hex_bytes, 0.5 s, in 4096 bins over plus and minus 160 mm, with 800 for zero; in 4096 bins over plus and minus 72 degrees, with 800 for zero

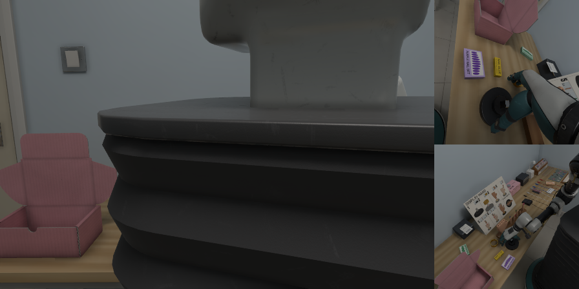R -72 335 735, 3 100 0, -80 3 60, 96, tips 15 -18 121, 21 108 123, 4 110 123, -12 111 120, -28 105 102. Base. Camera 387, 0 18 98, 100 2 0

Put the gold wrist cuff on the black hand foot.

6D69115178B779250B00080189B82B7FF7AE8197F97BA81A8017E0810800800800800800800
